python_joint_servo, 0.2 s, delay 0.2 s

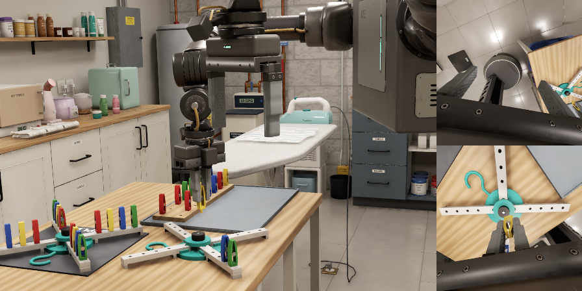R joints 92 21 -111 107 -70 -4 45, 474 -155 128, 0 0 -100, -77 -64 0, 15. L joints 137 48 -120 136 -73 25 -150, 384 311 355, 0 0 -100, 60 -80 0, 110. Torso joints 838. Base. Camera 400 1124 469, 2 -98 -17, -100 -2 -3
right.servo_j([1.602, 0.372, -1.930, 1.868, -1.230, -0.076, 0.788])
right.gripper.move(0.015)
left.servo_j([2.386, 0.834, -2.098, 2.371, -1.270, 0.443, -2.609])
left.gripper.move(0.110)
torso.move(0.838)
base.move(0.000, 0.000, 0.000)

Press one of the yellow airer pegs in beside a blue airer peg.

right.servo_j([1.572, 0.135, -1.957, 1.837, -1.192, -0.102, 1.169])
right.gripper.move(0.000)
left.servo_j([2.392, 0.834, -2.097, 2.370, -1.271, 0.450, -2.610])
torso.move(0.836)
